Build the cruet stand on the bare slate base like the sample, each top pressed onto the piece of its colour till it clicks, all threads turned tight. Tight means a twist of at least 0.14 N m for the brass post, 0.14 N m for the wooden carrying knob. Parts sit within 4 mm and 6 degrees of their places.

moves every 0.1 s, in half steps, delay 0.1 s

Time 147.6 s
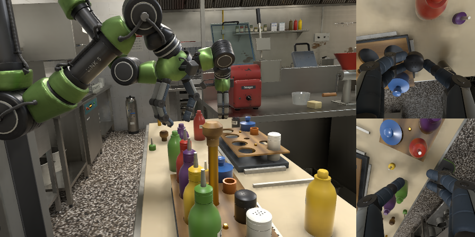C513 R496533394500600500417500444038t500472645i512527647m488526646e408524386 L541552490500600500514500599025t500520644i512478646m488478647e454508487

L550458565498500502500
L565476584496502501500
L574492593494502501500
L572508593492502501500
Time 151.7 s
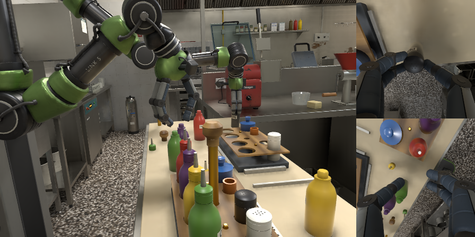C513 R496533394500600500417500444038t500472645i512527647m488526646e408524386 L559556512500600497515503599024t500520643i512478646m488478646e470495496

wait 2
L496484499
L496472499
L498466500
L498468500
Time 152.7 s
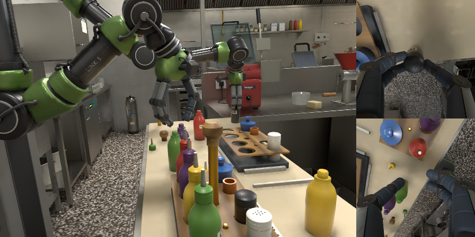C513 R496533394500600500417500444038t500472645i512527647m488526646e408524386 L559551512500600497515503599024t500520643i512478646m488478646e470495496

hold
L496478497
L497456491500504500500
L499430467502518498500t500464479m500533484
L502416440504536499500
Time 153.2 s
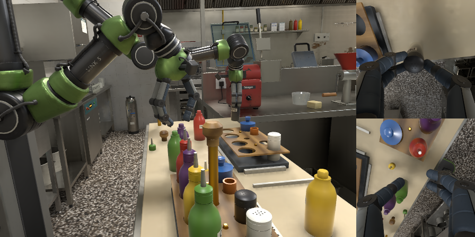C513 R496533394500600500417500444038t500472645i512527647m488526646e408524386 L559545511500600497518503598024t500520643i512478646m488478646e469496496

L505414408504554499500
L507420386504566499500
L508434369504574499500
L509448360502580500500
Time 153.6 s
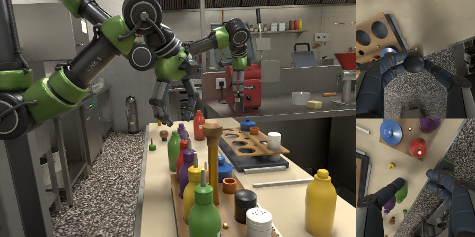C513 R496533394500600500417500444038t500472645i512527647m488526646e408524386 L561532492500600500553500585024t500520643i512478646m488478646e468497489

L510468356502582500500
L511484352500584500500
L509500351500584500500
L509512351500584500500
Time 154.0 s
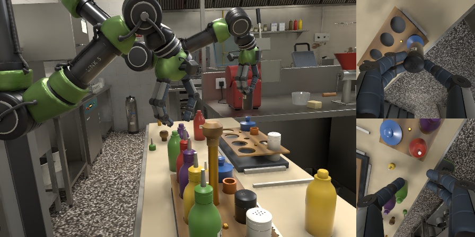C513 R496533394500600500417500444038t500472645i512527647m488526646e409524386 L563530472499600501582500558024t500520643i512478646m488478646e467496481

L509524351500582502500
L510534356502580502500
L510548368501572504500
L509560388501562504500
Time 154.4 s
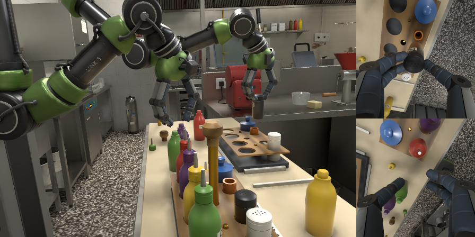C513 R496533394500600500417500444038t500472645i512527647m488526646e409524386 L565536447497600503599502513024t500520643i512478646m488478646e468493473

L503570423501542504500
L501566458500524502500
L497548483
L496526497498504500500
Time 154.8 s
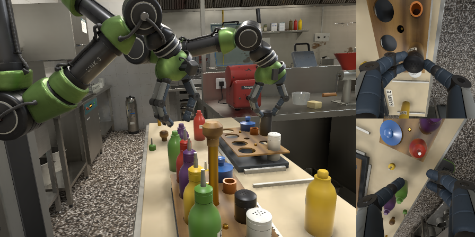C513 R496533394500600500417500444038t500472645i512527647m488526646e409524386 L566546439496600504600504498024t500520643i512478646m488478646e469490469

hold
hold
L498498502
hold
L498498502
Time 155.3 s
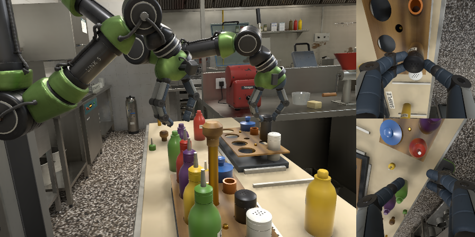C513 R496533394500600500417500444038t500472645i512527647m488526646e408524386 L566546439496600503600504498024t500520643i512478646m488478646e469490469

L498508502
L497516504
L497524504
L498526502
L498534502502500500500
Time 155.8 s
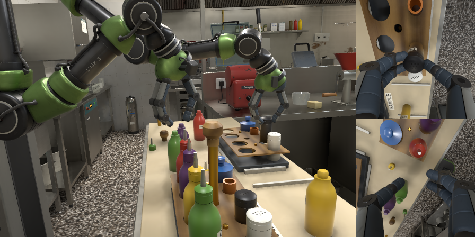C513 R496533394500600500417500444038t500472645i512527647m488526646e409524386 L566550439496600503600504498024t500520643i512478646m488478646e469490469

L498540500
L498540502
L495540503
L495534505t500465481i500533485m500534484
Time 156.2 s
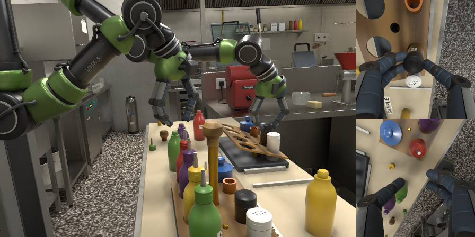C513 R496533394500600500417500444038t500472645i512527647m488526646e409524386 L566553438496600504600504498024t500519643i512478646m488477646e471488469

Lt500465480i500533486m500534485
hold
hold
hold
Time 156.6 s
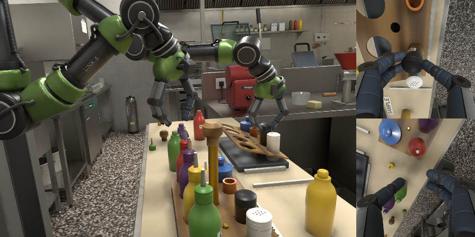C513 R495533394500600500417500444038t500472645i512527647m488526646e409524386 L565554438497600504600503498024t500516641i512475646m488475646e471487468

Lt500468482
L499524504
L501512504
L501498504
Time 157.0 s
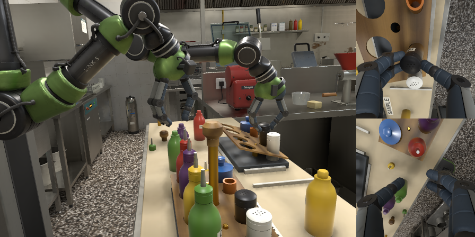C513 R495533394500600500417500444038t500472645i512527647m488526646e409524386 L565554438496600504600504498024t500515640i512474647m488474647e471487468

L501486504
L501474504
L497464504
L495458503
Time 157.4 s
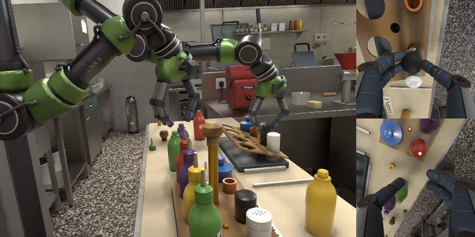C513 R497533394500600500417500444038t500472645i512527647m488526646e409524386 L566552439495600504600505498024t500517641i512476647m488475647e470489469

L491466503
hold
hold
hold
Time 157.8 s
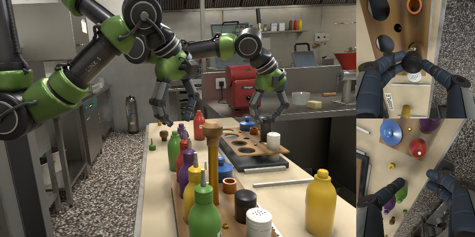C513 R496533394500600500417500444038t500472645i512527647m488526646e408524386 L565548439496600504600504498024t500517642i512476647m488475647e470490469

hold
hold
hold
hold
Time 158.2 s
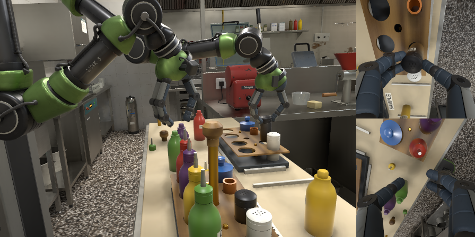C513 R496533394500600500417500444038t500472645i512527647m488526646e409524386 L566548439496600504600504498024t500517642i512476647m488475647e470489469

hold
L497498504
hold
hold
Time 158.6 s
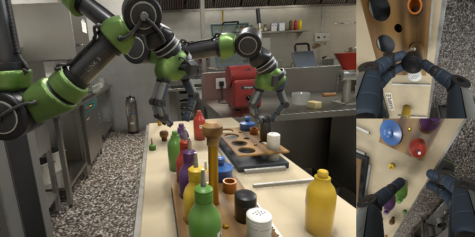C513 R496533394500600500417500444038t500472645i512527647m488526646e409524386 L566548439496600504600504498024t500517642i512476647m488475647e470490469

Li500534485m500535485
hold
L498498502502500502500
L500500500503500507500
L504500501503500509500
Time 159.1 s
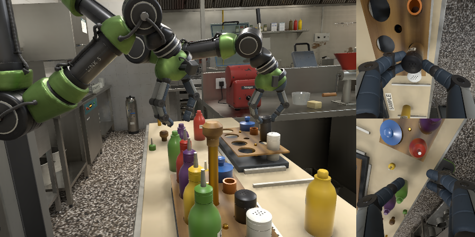C513 R496533394500600500417500444038t500472645i512527647m488526646e409524386 L566548439495600505600505498024t500517642i512476647m488475647e470488469

hold
hold
hold
Lt500467480
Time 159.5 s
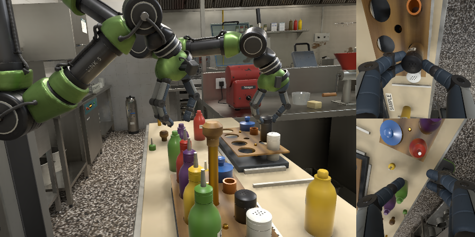C513 R496533394500600500417500444038t500472645i512527647m488526646e409524386 L567548439492600506600508498024t500517642i512476647m488475647e473485468

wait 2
L496506501
L495514503
L495522503
L495526503500500502500
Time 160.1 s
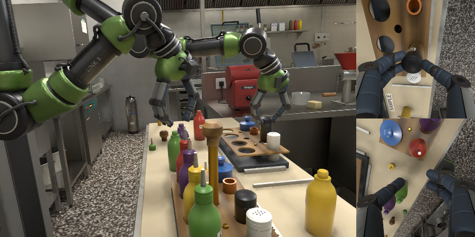C513 R496533394500600500417500444038t500472645i512527647m488526646e408524386 L566550439492600506600508498024t500517642i512476647m488475647e473485468

L498532502
L498536502
L495540505500502502500
L497532506
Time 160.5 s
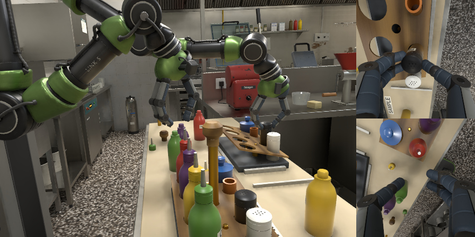C513 R496533394500600500417500444038t500472645i512527647m488526646e408524386 L566553439491599505600509498024t500516641i512475647m488475647e475483467

L497532506t500469482m500536484
L497530506500500500500
L499528504
Lt500471485i500537484
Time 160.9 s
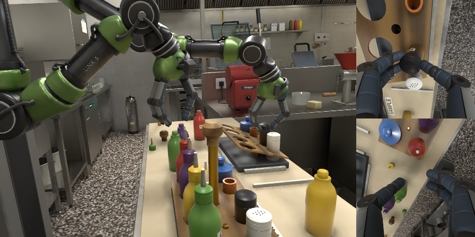C513 R495533394500600500417500444038t500472645i512527647m488526646e409524386 L566554439491599505600509497023t500514639i512473647m488473647e475481467

hold
hold
L499512504
L499500504
L499486504
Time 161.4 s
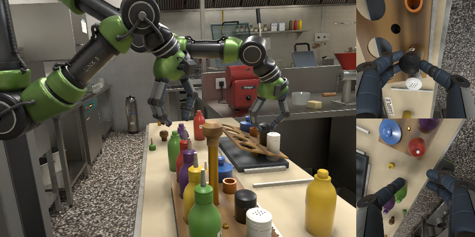C513 R495533394500600500417500444038t500472645i512527647m488526646e409524386 L566554439491599505600509497024t500514640i512473647m488473647e475482468

L497476504
L497466504
L493460503t500468481i500535485m500536485
L491466503
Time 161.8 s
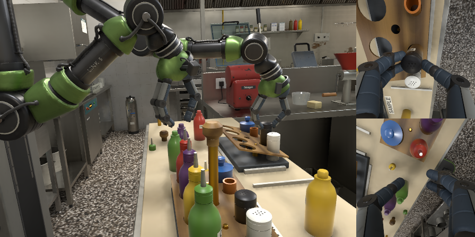C513 R497533394500600500417500444038t500472645i512527647m488526646e409524386 L567551439491599505600509498024t500517642i512475647m488475647e473485468

hold
L496490501
hold
hold
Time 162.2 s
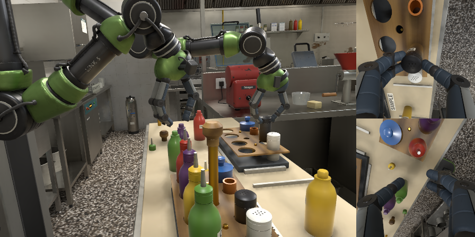C513 R496533394500600500417500444038t500472645i512527647m488526646e409524386 L566548439491599505600509498024t500517642i512475647m488475647e473485468

hold
hold
hold
hold
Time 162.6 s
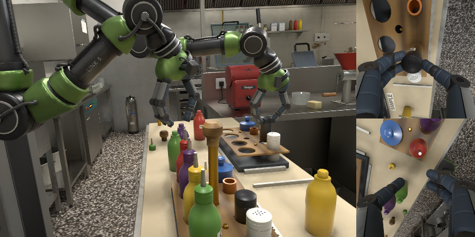C513 R496533394500600500417500444038t500472645i512527647m488526646e408524386 L566548439491599505600509498024t500517642i512475647m488475647e473485468

L498506502t500467479i500533486m500534485
L499514504
L499522504
L500526502
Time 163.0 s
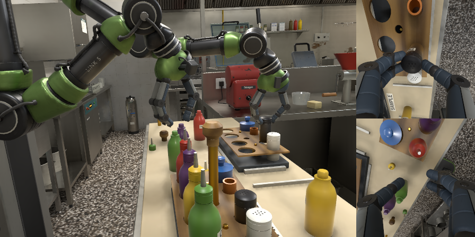C513 R496533394500600500417500444038t500472645i512527647m488526646e409524386 L566549439491599505600509498024t500516642i512475647m488475647e473485468

L498532502
L496536501502500500500
L496536501
L496534501
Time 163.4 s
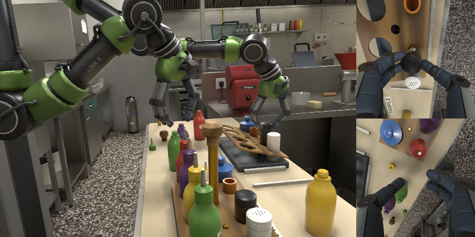C513 R496533394500600500417500444038t500472645i512527647m488526646e408524386 L567553439491599506600509498024t500515641i512474647m488474647e475482467

L497532504t500469482i500536485m500537485
Lt500472485i500538484m500539484
hold
L501526504
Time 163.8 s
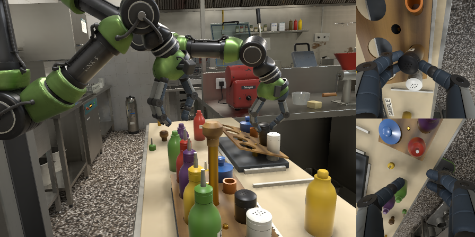C513 R495533394500600500417500444038t500472645i512527647m488526646e409524386 L566555439491599506600509498023t500512638i512471647m488471647e476480467

hold
hold
L499512504
L499498504
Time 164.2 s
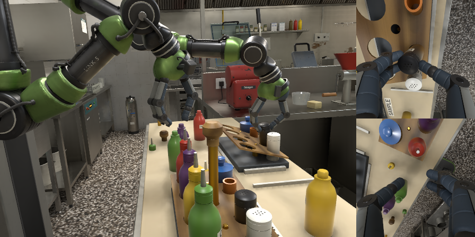C513 R495533394500600500417500444038t500472645i512527647m488526646e409524386 L566554439491599506600510498023t500512639i512472647m488471647e476480467

L499484504
L499472504
L497462504
L493456503t500469482i500535484m500536484
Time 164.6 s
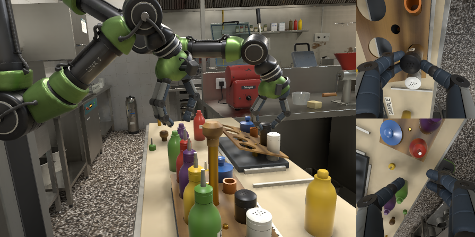C513 R497533394500600500417500444038t500472645i512527647m488526646e409524386 L567552439490599506599510498024t500516642i512475647m488474647e474483468

L493464503
hold
hold
hold
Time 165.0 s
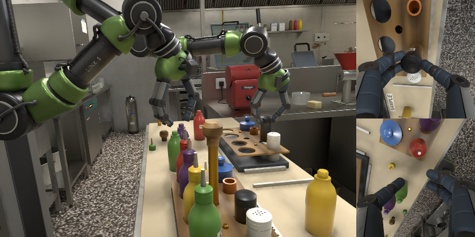C513 R496533394500600500417500444038t500472645i512527647m488526646e408524386 L566548439491599506600509498024t500516642i512475647m488474647e473484468

hold
L498498502
hold
L496498501496500501500t500468480i500534485m500535485
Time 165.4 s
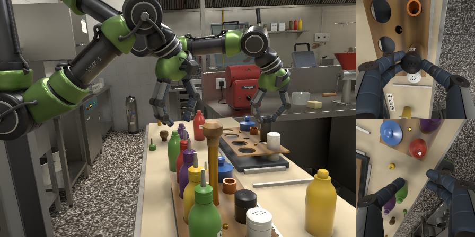C513 R496533394500600500417500444038t500472645i512527647m488526646e409524386 L567548439491599506600510498024t500516642i512475647m488474647e474484468

L498498502493500505500
L499500504491500507500
L501500504490500509500
L499502504
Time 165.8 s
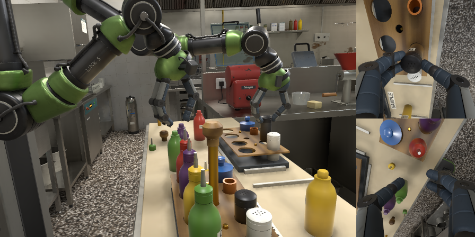C513 R496533394500600500417500444038t500472645i512527647m488526646e409524386 L567548439488599503599512497024t500515642i512475647m488474647e475483469

L499502504
L495508503498500502500
L495510503
L495514503
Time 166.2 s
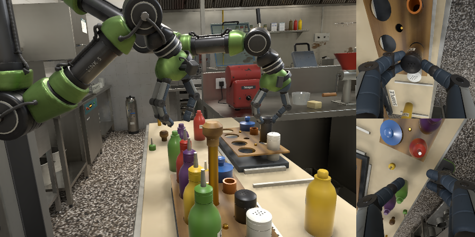C513 R496533394500600500417500444038t500472645i512527647m488526646e408524386 L567549439486599500599514497024t500515642i512475647m488474647e476481469

L498516502
hold
Lt500467479i500534486
hold
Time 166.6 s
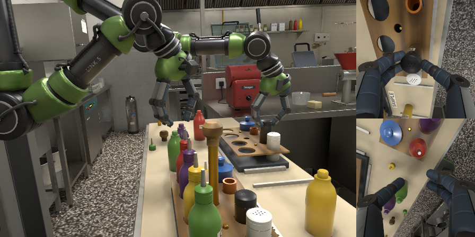C513 R496533394500600500417500444038t500472645i512527647m488526646e408524386 L567552439486599500599514497024t500515642i512475647m488474647e477480469

hold
hold
L495514503
L495528503
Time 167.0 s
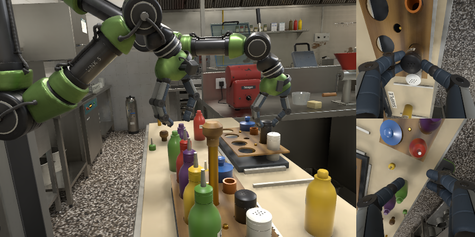C513 R496533394500600500417500444038t500472645i512527647m488526646e408524386 L567552439486599500599514497024t500515641i512474647m488474647e477480469

L495536503
L498532502
hold
L496508501
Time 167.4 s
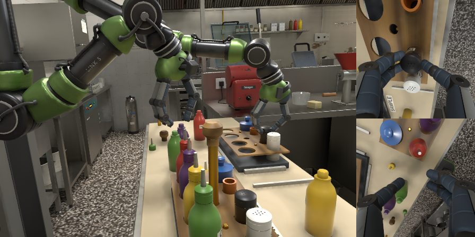C513 R496533394500600500417500444038t500472645i512527647m488526646e408524386 L567558439486599500599514497024t500515641i512474647m488474647e479477468

hold
hold
Lt500467478m500535486
hold
Lt500482491i500518495m500519495
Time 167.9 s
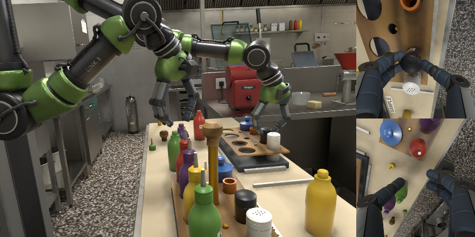C513 R496533394500600500417500444038t500472645i512527647m488526646e408524386 L567558439486599500599514497024t500515641i512474648m488474648e479477468

Lt500501501i500501500m500501500
Lt500502501i500499500m500499500
Lt500503500i500498499m500498499
Lt500503499i500497499m500497499
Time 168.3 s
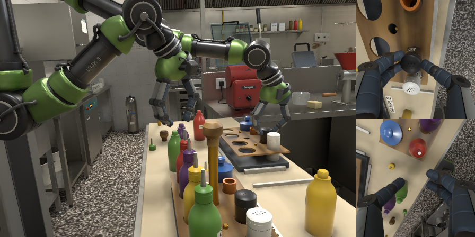C513 R496533394500600500417500444038t500472645i512527647m488526646e408524386 L567558439486599500599514497028t500518642i512472648m488472648e479477468

Lt500507501i500496499m500497499
Lt500510503i500498499
Lt500509504m500500499
L498490502i500501500
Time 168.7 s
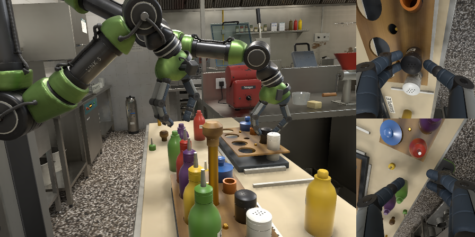C513 R496533394500600500417500444038t500472645i512527647m488526646e408524386 L567558439486599500599514497040t500527644i512469647m488469647e479477468

L497474504t500503501
L495456503i500501500m500501500
L493438507t500501500
L482430521500494498500t500496500i500505500m500505500
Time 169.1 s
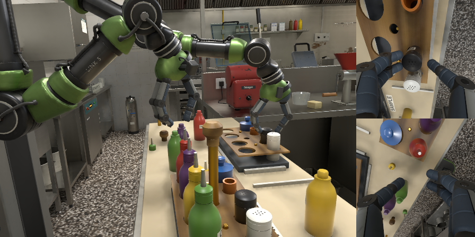C513 R496533394500600500417500444038t500472645i512527647m488526646e408524386 L567554439486599500599514497042t500530645i512470647m488470646e477480469

L464428547501488496500i500505500
L443434572503480492500t500495500i500505500m500505500
L426444593503476492500t500496500i500505500m500505500
L415456605503472492500t500492498i500506499m500506499
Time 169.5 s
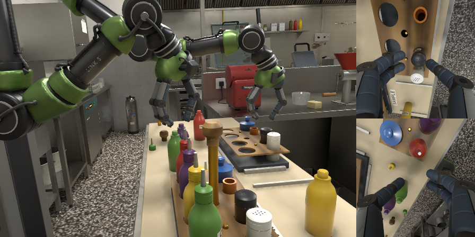C513 R496533394500600500417500444038t500472645i512527647m488526646e408524386 L562543446489599500599511504033t500525645i512475647m488475646e467494474

L410464613503470492500t500498500i500502500m500502500
L410470615503468492500t500493498i500506498m500505498
L409472617503468494500t500502501i500499500m500499500
L409476617503468494500m500499501
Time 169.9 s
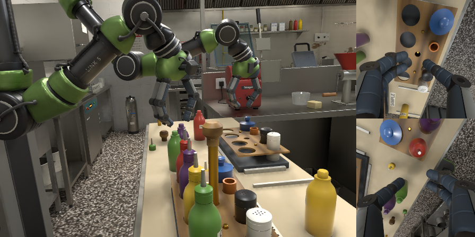C513 R496533394500600500417500444038t500472645i512527647m488526646e409524386 L549538463494600500598506520023t500520644i512480646m488480645e453507483

L409478617503466496500
L409480617503466496500
L411482617500466498500
L411482619500468498500
